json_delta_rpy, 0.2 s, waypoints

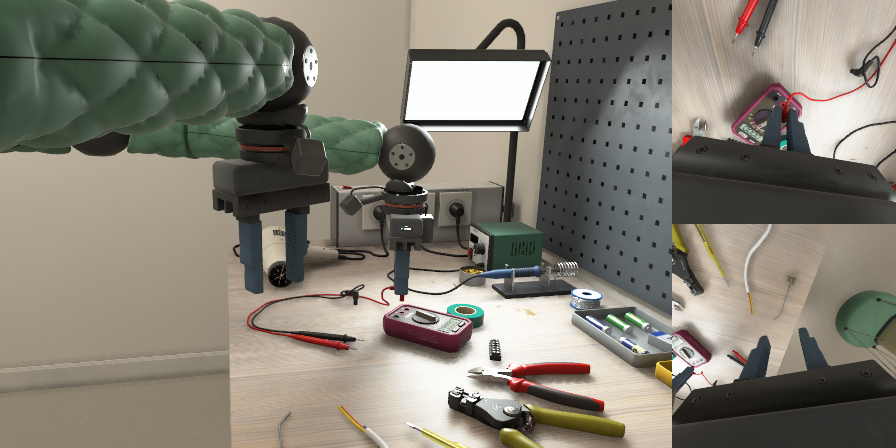R 853 -53 195, 0 0 -100, -86 -51 0, 41. L 1071 203 75, 0 0 -100, 22 97 0, 9. Camera 810 -615 391, 18 95 -25, 98 -19 0

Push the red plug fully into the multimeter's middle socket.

{"right": {"position": {"x": 0.1, "y": 0.5, "z": -0.2}}, "left": {"position": {"x": 1.0, "y": 0.1, "z": -3.9}, "rotation": {"roll": 0.0, "pitch": 0.0, "yaw": 0.1}, "grip": 0.00}}
